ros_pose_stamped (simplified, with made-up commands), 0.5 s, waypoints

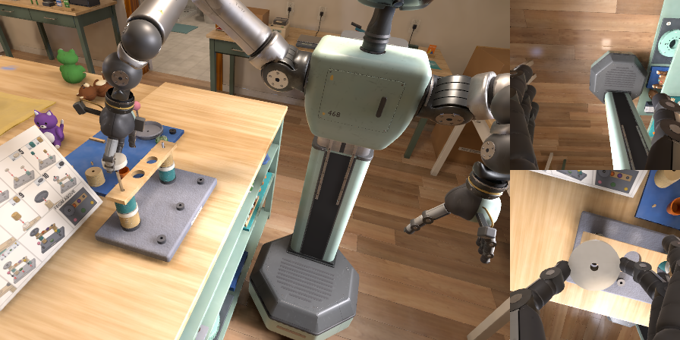R 490 -542 1118, 11 -24 -96, -93 -38 -1, 50, tips 0 -36 145, 23 78 145, 0 32 146, -23 78 145. L 416 251 1092, 0 0 -100, 0 -100 0, 126, tips 0 76 145, 23 -74 147, 0 -74 147, -23 -74 147. Base. Camera 980 -34 1611, -75 -22 -63, -33 94 7
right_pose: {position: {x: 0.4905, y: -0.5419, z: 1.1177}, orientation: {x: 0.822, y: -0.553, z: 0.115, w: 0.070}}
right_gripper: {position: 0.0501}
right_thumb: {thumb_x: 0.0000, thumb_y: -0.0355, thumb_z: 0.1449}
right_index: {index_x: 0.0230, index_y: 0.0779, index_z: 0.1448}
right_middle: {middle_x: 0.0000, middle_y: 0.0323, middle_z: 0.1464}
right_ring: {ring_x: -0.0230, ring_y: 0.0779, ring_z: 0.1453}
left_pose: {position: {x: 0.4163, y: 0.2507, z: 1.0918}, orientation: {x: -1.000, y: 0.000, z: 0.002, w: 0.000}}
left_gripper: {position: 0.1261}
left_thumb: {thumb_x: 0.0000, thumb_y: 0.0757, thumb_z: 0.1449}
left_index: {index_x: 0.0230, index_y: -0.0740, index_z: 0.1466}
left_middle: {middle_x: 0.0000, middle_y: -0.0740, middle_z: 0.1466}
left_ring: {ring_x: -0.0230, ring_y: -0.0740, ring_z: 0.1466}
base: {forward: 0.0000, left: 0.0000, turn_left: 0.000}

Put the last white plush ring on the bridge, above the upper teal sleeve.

right_pose: {position: {x: 0.4902, y: -0.5424, z: 1.0905}, orientation: {x: 0.822, y: -0.553, z: 0.117, w: 0.069}}
right_gripper: {position: 0.0352}
right_thumb: {thumb_x: 0.0000, thumb_y: -0.0268, thumb_z: 0.1437}
right_index: {index_x: 0.0230, index_y: 0.0779, index_z: 0.1447}
right_middle: {middle_x: 0.0000, middle_y: 0.0187, middle_z: 0.1440}
right_ring: {ring_x: -0.0230, ring_y: 0.0775, ring_z: 0.1454}
left_pose: {position: {x: 0.4150, y: 0.2511, z: 1.0923}, orientation: {x: -1.000, y: 0.000, z: 0.001, w: 0.000}}
base: {forward: -0.0002, left: 0.0000, turn_left: 0.000}
